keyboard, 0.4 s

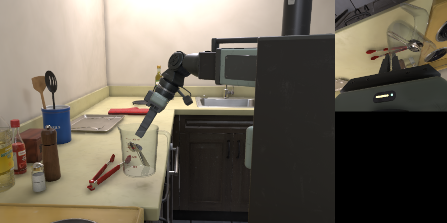R -88 260 974, -51 86 -1, -13 -8 -99, 8. Camera 410, 0 19 98, 100 0 0

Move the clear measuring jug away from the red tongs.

> d1 r7 x8
